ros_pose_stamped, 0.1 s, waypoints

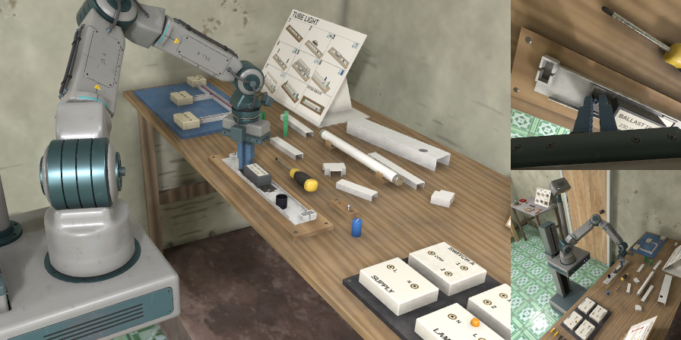R 520 272 882, 0 0 -100, 48 -88 0, 8. Base. Camera -136 -902 1528, 45 78 -44, 87 -50 1
pose: {position: {x: 0.5200, y: 0.2722, z: 0.8820}, orientation: {x: -0.969, y: -0.246, z: 0.002, w: 0.001}}
gripper: {position: 0.0084}
base: {forward: 0.0000, left: 0.0000, turn_left: 0.000}

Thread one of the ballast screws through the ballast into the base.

pose: {position: {x: 0.5205, y: 0.2730, z: 0.8827}, orientation: {x: -0.968, y: -0.250, z: 0.001, w: 0.002}}
gripper: {position: 0.0143}
